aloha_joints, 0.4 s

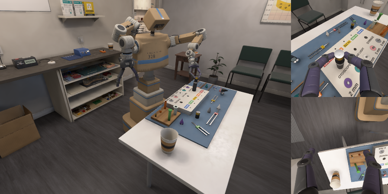R joints 139 14 124 68 64 57 99, 417 -527 251, 0 0 -100, 0 100 0, 126, tips 0 -74 146, 0 74 147. L joints 116 27 -121 117 -30 -34 -132, 516 78 169, 68 -42 -60, -51 -86 1, 19, tips 0 18 145, 0 -18 146. Torso joints 383. Base. Camera 1163 -999 634, -67 56 -49, 63 78 2
[2.019, 0.466, -2.107, 2.042, -0.523, -0.602, -2.304, 0.15, 0.000, 0.018, 0.145, 0.000, -0.018, 0.146, 2.418, 0.244, 2.167, 1.179, 1.125, 0.994, 1.728, 1.00, 0.000, -0.074, 0.146, 0.000, 0.074, 0.147, 0.383, 0.000, 0.000, 0.000]

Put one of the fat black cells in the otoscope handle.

[1.989, 0.468, -2.118, 2.036, -0.495, -0.622, -2.334, 0.03, 0.000, 0.000, 0.137, 0.000, 0.010, 0.133, 2.418, 0.244, 2.167, 1.179, 1.125, 0.994, 1.728, 1.00, 0.000, -0.074, 0.146, 0.000, 0.074, 0.147, 0.383, 0.000, 0.000, 0.000]
